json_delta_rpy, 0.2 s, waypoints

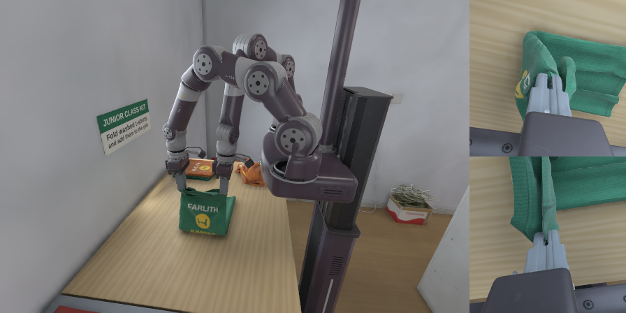R 281 46 186, 6 0 -100, 0 -100 0, 3. L 446 41 185, -4 1 -100, -1 -100 -1, 3. Base. Camera 159 764 647, 11 -91 -40, -99 -12 2

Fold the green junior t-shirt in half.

{"right": {"position": {"x": -0.3, "y": -18.5, "z": -1.6}, "rotation": {"roll": -0.8, "pitch": -0.2, "yaw": 0.3}, "grip": 0.02}, "left": {"position": {"x": 0.8, "y": -17.9, "z": -2.9}, "rotation": {"roll": -0.5, "pitch": -0.1, "yaw": 0.4}, "grip": 0.03}, "base": {"forward": -0.1, "left": 0.1, "turn_left": 0.0}}
